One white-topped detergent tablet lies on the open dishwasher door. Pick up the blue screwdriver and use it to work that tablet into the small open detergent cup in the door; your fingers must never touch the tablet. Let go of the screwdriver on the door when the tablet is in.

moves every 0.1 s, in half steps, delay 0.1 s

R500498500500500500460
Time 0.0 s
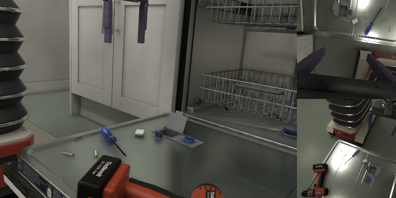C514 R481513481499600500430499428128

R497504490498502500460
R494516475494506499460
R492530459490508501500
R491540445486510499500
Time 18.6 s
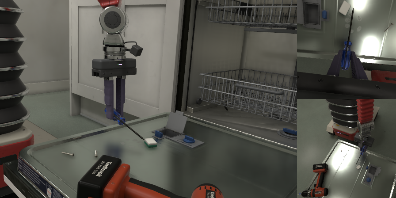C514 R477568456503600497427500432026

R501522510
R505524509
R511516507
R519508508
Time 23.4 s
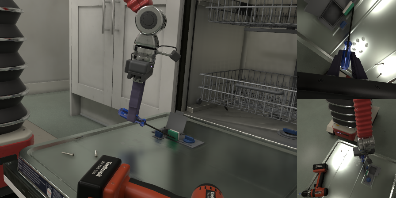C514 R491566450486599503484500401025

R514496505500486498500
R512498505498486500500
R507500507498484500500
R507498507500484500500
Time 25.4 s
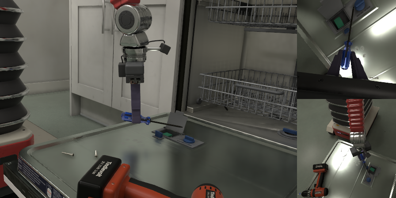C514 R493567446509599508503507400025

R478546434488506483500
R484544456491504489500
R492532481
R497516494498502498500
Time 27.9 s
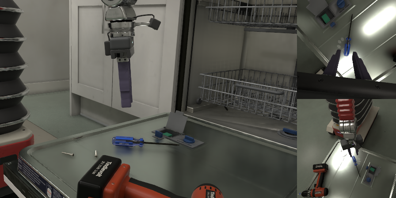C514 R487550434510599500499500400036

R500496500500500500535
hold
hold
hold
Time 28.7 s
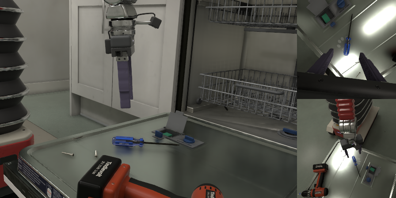C514 R487550434510600500499500400080

hold
hold
hold
hold
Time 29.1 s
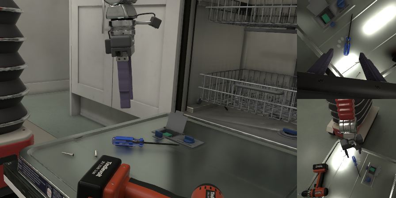C514 R487550434510600500499500400080

done
